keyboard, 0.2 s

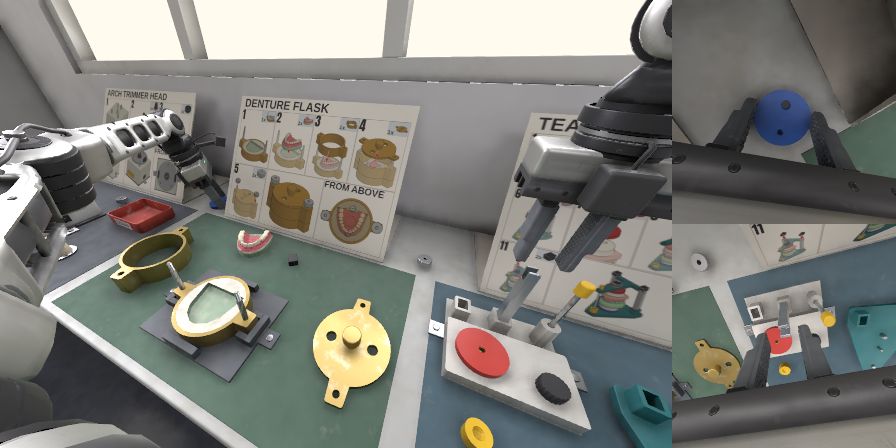R 241 179 199, 0 100 0, 91 0 -41, 32. L -325 311 575, 28 95 13, 41 0 -91, 59. Base. Camera 327, 0 57 82, 100 0 0

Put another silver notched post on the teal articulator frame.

R> a1 L> x10
